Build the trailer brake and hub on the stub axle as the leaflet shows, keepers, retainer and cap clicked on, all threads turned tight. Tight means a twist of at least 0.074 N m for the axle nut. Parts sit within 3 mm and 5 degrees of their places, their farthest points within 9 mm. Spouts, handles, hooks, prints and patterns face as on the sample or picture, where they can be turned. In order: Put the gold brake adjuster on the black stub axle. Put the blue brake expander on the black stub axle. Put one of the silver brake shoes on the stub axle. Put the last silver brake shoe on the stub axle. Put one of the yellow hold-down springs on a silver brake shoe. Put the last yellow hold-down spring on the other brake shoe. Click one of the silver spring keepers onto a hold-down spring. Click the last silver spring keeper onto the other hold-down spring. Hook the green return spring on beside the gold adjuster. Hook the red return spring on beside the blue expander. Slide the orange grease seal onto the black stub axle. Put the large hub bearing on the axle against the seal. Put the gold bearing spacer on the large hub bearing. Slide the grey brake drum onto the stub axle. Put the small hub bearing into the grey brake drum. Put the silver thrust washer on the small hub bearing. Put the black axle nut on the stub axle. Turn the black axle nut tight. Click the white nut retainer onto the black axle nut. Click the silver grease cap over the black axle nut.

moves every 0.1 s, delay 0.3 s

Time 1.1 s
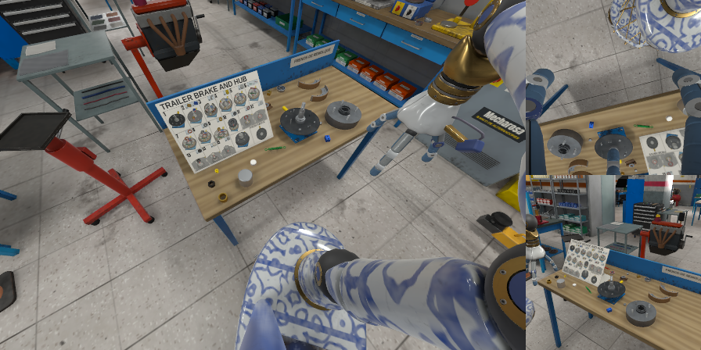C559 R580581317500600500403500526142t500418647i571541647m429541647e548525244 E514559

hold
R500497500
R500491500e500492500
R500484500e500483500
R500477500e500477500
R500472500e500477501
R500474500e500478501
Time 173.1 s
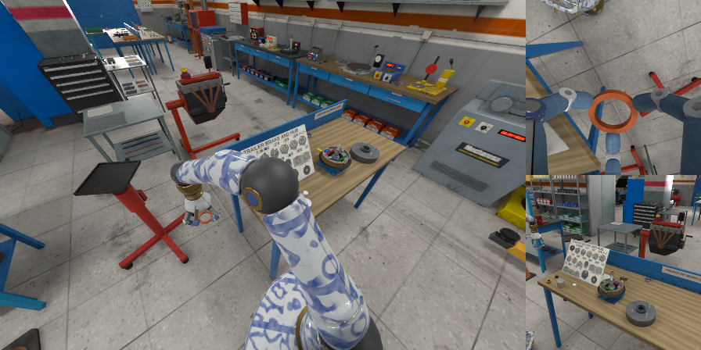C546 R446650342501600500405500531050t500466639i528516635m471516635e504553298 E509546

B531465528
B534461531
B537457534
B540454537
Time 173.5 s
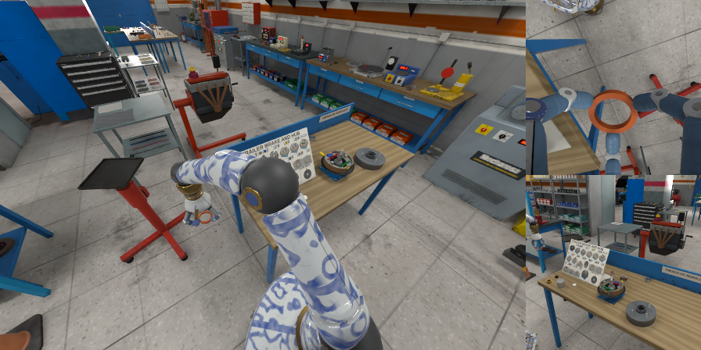C546 R446650342501600500405500531050t500466639i528516635m471516635e504553298 E509546

B543451539
B545449541
B547447543
B548445545
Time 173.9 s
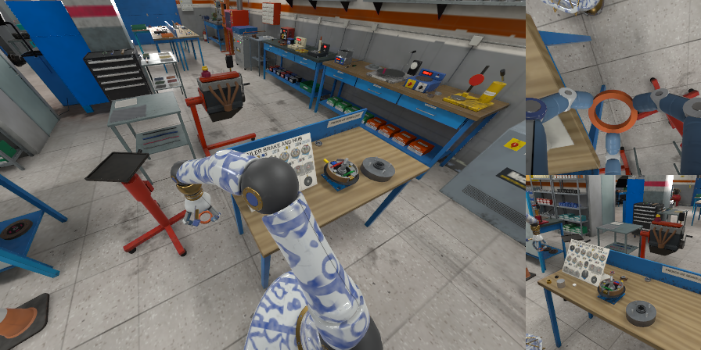C546 R446650342501600500405500531050t500466639i528516635m471516635e503553297 E509546

B549444545
B550443546
B551442546
B551442546
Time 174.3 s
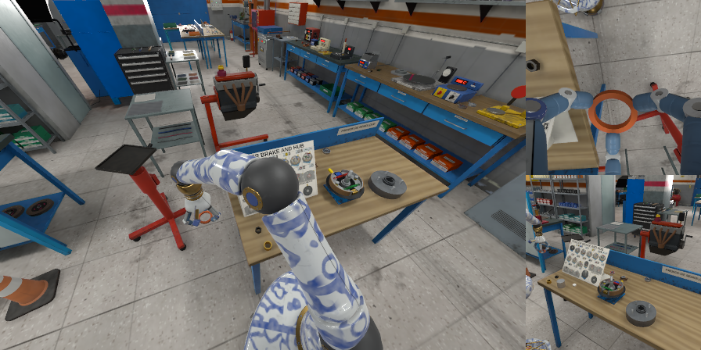C546 R446650342501600500405500531050t500466639i528516635m471516635e502553297 E509546

B551443546
B550444546
B549445544
B547447543
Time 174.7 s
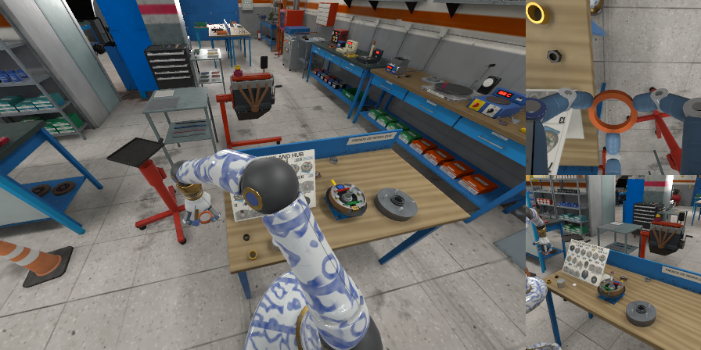C546 R446650342500600500405500531050t500466639i528516635m471516635e502553297 E509546

B545449541
B543451539
B540454537
B537457535
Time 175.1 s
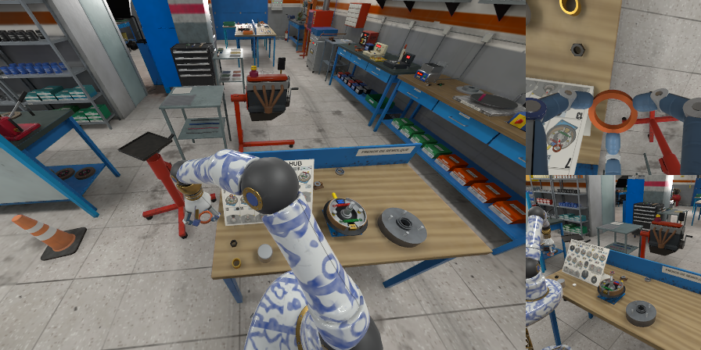C546 R446650342500600500405500531050t500466639i528516635m471516635e502553297 E509546

B534460532
B531464529
B528468525
B524472522
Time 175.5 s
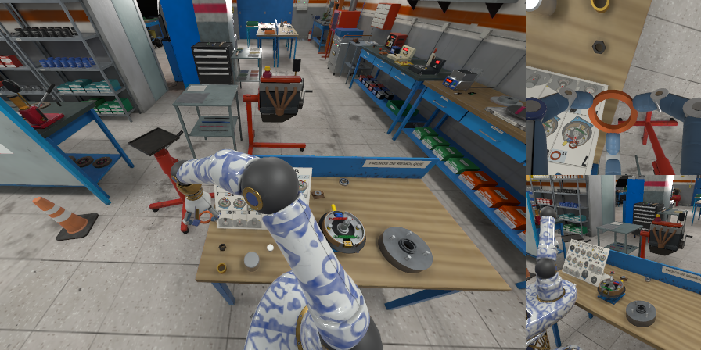C546 R446650342500600500405500531050t500466639i528516635m471516635e503553297 E509546

B520476518
B515481515
B511486511
B507491507
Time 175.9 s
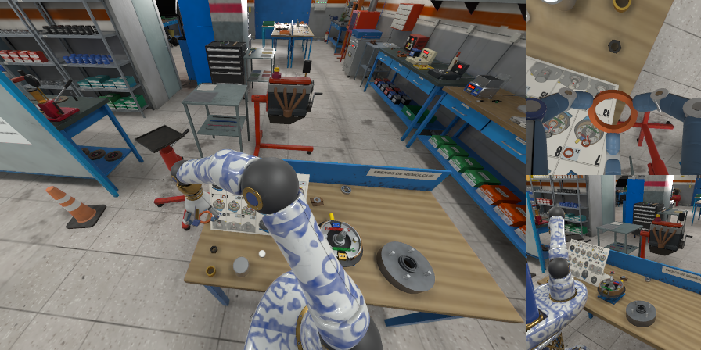C546 R446650342500600500405500531050t500466639i528516635m471516635e504553298 E509546

hold
hold
hold
hold
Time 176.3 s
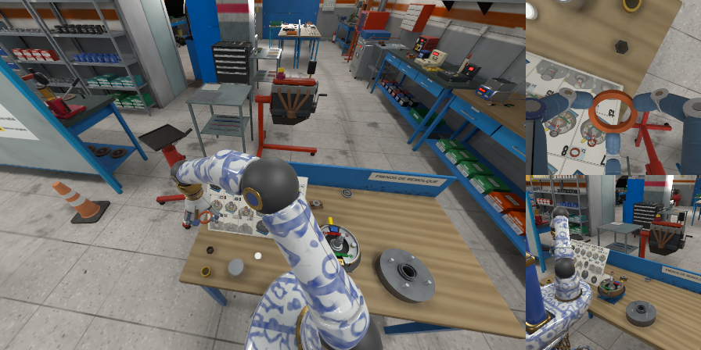C546 R446650342500600500405500531050t500466639i528516635m471516635e504553298 E509546

hold
E493500
E471500
E442500
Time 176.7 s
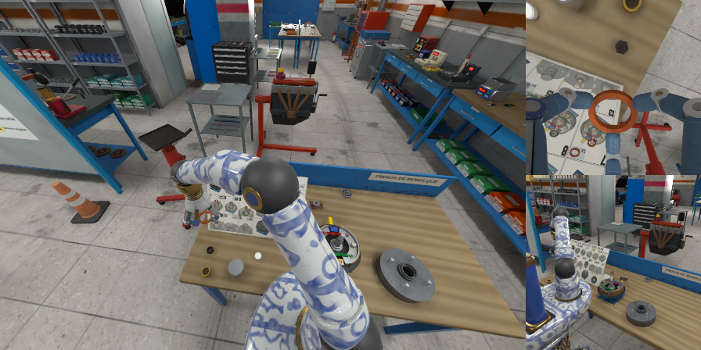C546 R446650342500600500405500531050t500466639i528516635m471516635e505553298 E509546

E418500
E414500
E433500
hold
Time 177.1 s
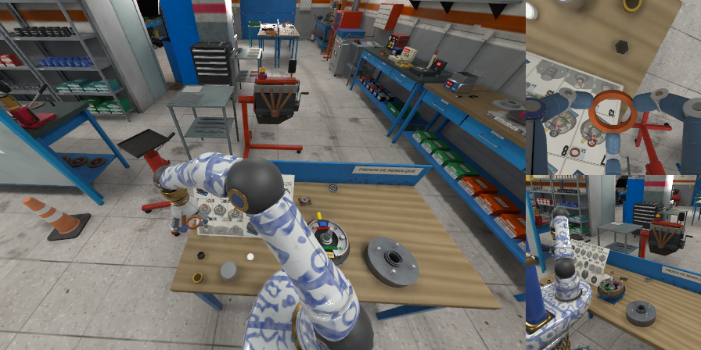C546 R431650333500600500402500518050t500466639i528516635m471516635e496553298 E501546

hold
hold
hold
hold
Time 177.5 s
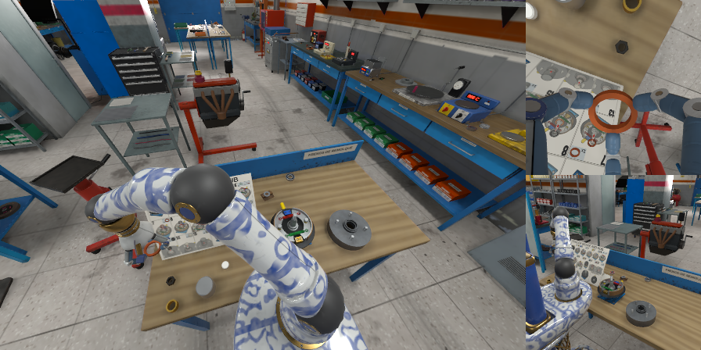C546 R406650311500600500400500491050t500466639i528516635m471516635e477553294 E486546

hold
R502499501
R514498504500501500500
R529497508500503500500
R543495512500504500500i494496499m507498498
R551494514500504500500
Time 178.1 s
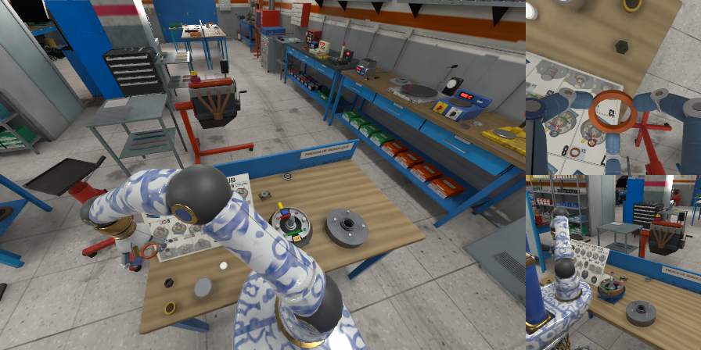C546 R406650310500600500401500490050t500466639i528516635m471516635e477553294 E485546

R555494515500504499500
R556494515500505499500
R556494516499505499500
R557494516499505499500
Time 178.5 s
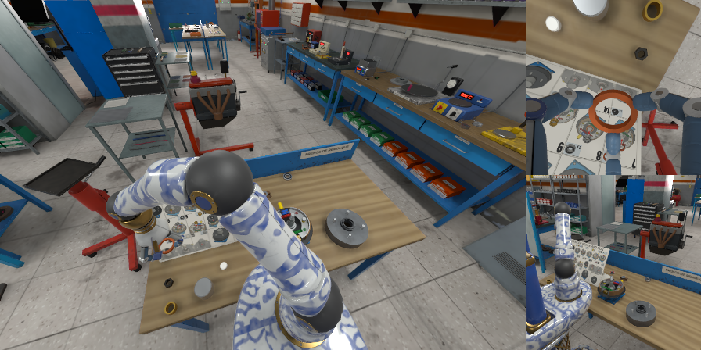C546 R422649314500600501400500494050t500466639i529516635m472517635e488545294 E485546

R557494516500505499500
R557494516500505499500
R557494516500505499500
R556494516500505499500
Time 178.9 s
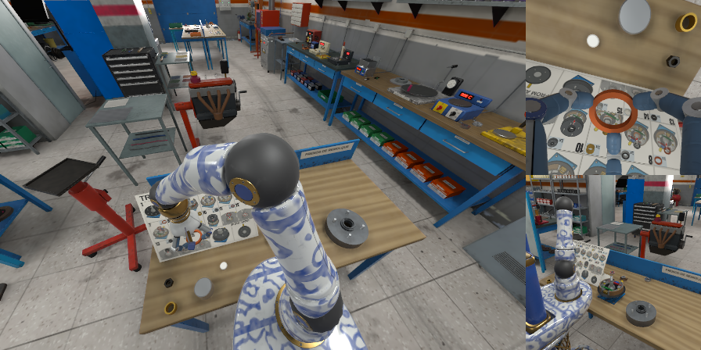C546 R445647320500600500400500501050t500467639i529516636m472517635e503537290 E485546

R556494516500505499500i492497497m506496498
R556494516500505498500
R557494516500505498500
R557494516500505499500
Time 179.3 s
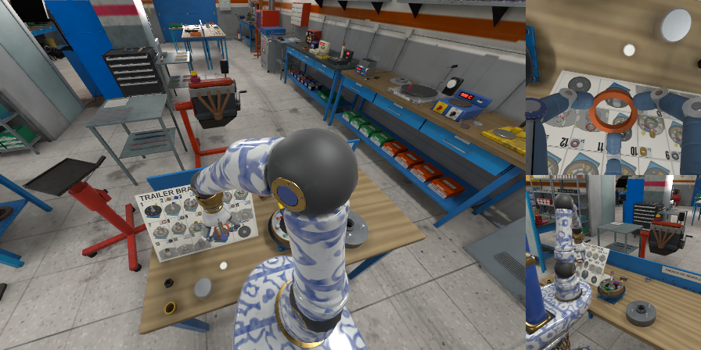C546 R469644326500600500400500509050t500467639i529516636m472517635e516532284 E485546

R557494516500505499500
R557494517500505498500
R557495517500505498500
R557495516500505499500
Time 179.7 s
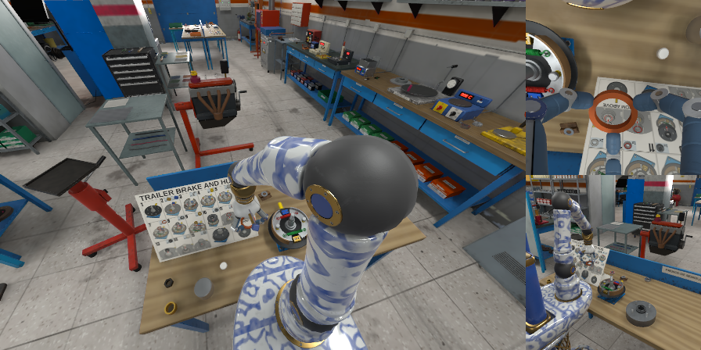C546 R492642332500600500401500516050t500467639i528517636m472516635e525530278 E485546

R557494516501505499500
R553495516501504498500
R543500513500503498500
R531506509500502499500
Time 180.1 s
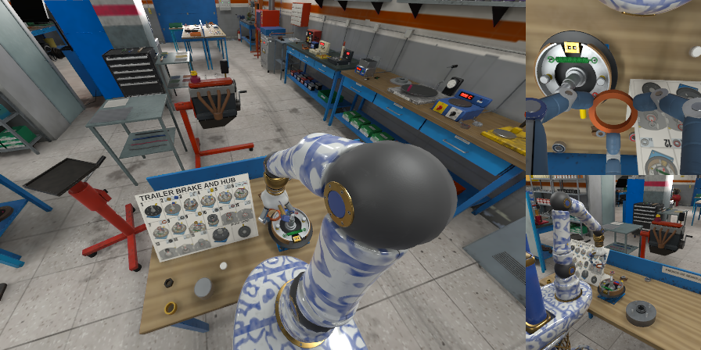C546 R515640338500600500403500523050t500467639i528517636m472516635e529529275 E485546

R516505505
hold
R501500501
R500500501500500499500
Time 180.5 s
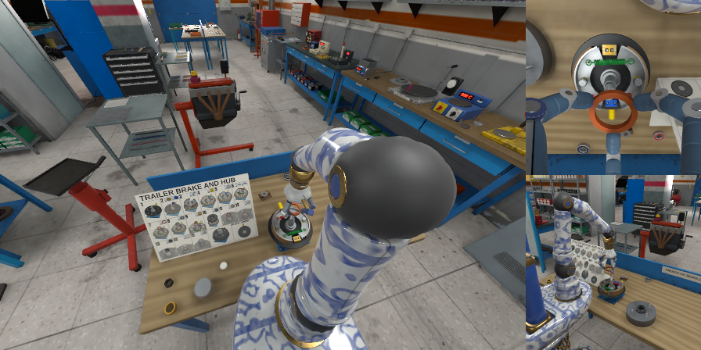C546 R533640343501600500404501527050t500467639i528517636m472516635e531530278 E485546

hold
hold
R498510503
R497521506500499500500
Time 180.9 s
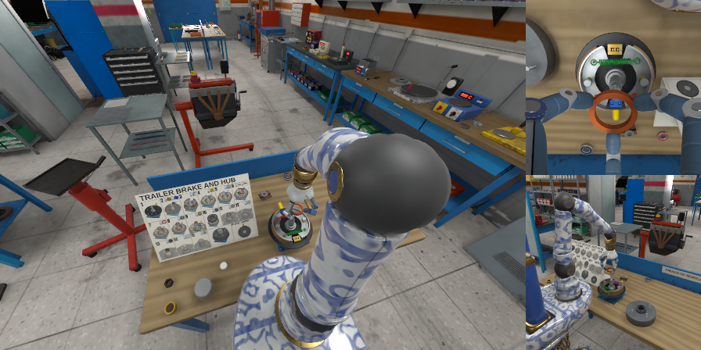C546 R535641343501600500404501528050t500467639i528517636m472516635e530530279 E485546

R497525507
R497522505
R498513502
hold
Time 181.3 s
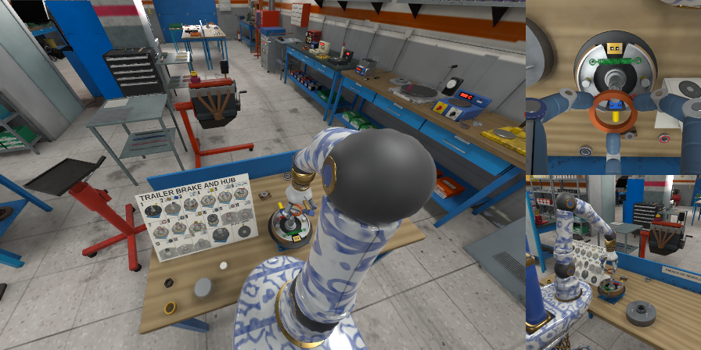C546 R534645345502600500404502527050t500467639i528517636m472516635e530530283 E485546

R500500500500499500500
hold
hold
R500508500500500499500
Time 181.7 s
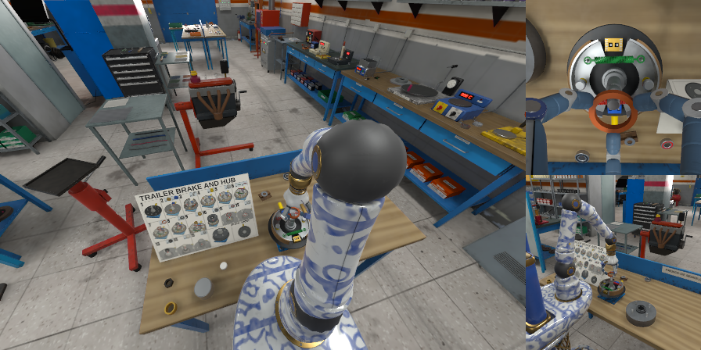C546 R533651346502600500404502527050t500467639i528517636m472516635e529531288 E485546

R500516500499500498500
R500523500499500498500
R500526500
R500527499
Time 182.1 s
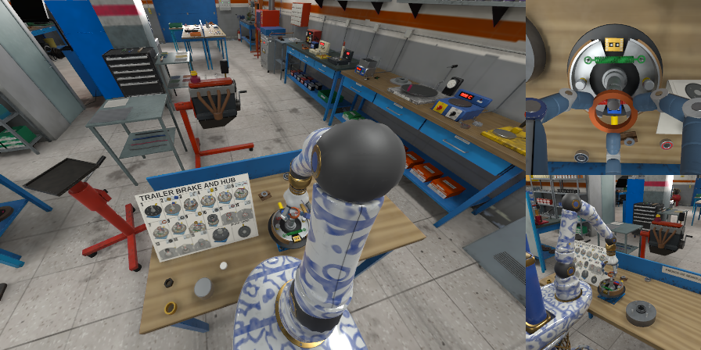C546 R533652346502600500403502526050t500467639i528517636m472516635e528532290 E485546

R500526500
R500523500
R500519500
R500511499
